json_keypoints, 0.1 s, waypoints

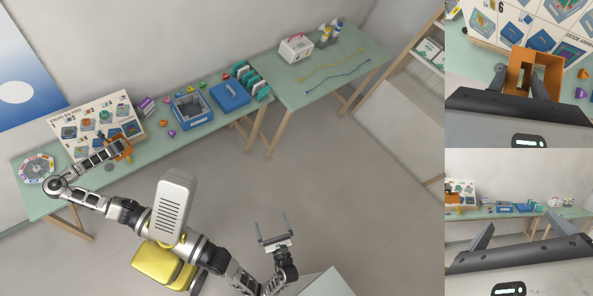R 276 -344 409, 77 64 -7, 62 -70 36, 110. L 311 537 219, 22 54 -81, 93 -38 0, 47. Base. Camera -94 -205 1509, 46 15 -87, 44 -89 8
{"right": {"points": [184.3, -420.4, 417.5, 236.0, -298.2, 385.7, 316.3, -389.1, 432.4]}, "left": {"points": [284.7, 472.1, 316.5, 342.0, 524.7, 219.4, 280.4, 549.9, 219.4]}, "base": [0.0, 0.0, 0.000]}

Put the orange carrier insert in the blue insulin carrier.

{"right": {"points": [183.4, -421.3, 417.0, 235.0, -299.0, 385.3, 315.4, -390.0, 431.9]}, "left": {"points": [283.2, 472.1, 316.8, 336.9, 526.2, 219.9, 285.1, 548.2, 219.8]}, "base": [0.0, 0.0, -0.037]}
